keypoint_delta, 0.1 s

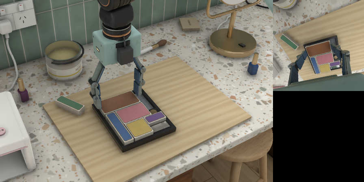R -34 628 731, 0 100 0, 88 0 48, 99. Camera 682, 1 64 77, 100 -2 0

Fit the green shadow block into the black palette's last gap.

R484490501503500517497500481
